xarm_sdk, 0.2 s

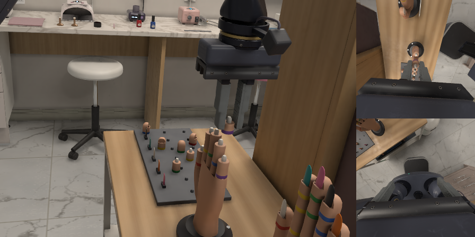R 287 -3 443, 0 0 -100, 0 -100 0, 110. L 552 233 247, 0 0 -100, -91 -41 0, 18. Camera 552 -333 493, -12 90 -41, 98 18 9
right.set_servo_cartesian([287.3, -2.6, 443.2, 179.9, 0.1, 0.0])
right.set_gripper_position(850)
left.set_servo_cartesian([552.5, 233.3, 247.3, -179.7, 0.1, -65.5])
left.set_gripper_position(138)

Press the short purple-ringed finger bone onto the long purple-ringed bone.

right.set_servo_cartesian([287.1, -2.4, 443.2, 180.0, 0.1, 0.0])
left.set_servo_cartesian([554.2, 225.7, 233.5, -179.7, -0.1, -65.5])
left.set_gripper_position(2)
